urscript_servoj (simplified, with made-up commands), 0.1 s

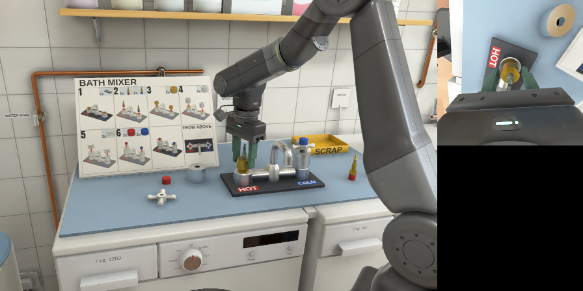R joints 13 35 82 0 63 91, 533 -181 86, 0 0 -100, 97 -25 0, 50. Torso joints 410. Base. Camera 71 589 471, 54 -76 -36, -81 -59 3
servoj([0.2355, 0.6123, 1.4388, -0.0010, 1.0941, 1.5911])
rq_move(139)
set_torso([0.410])
set_base([0.000, 0.000, 0.0000])

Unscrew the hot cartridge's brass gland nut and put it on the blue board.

servoj([0.2376, 0.6113, 1.4387, 0.0013, 1.0934, 1.6702])
set_base([0.000, 0.000, 0.0001])
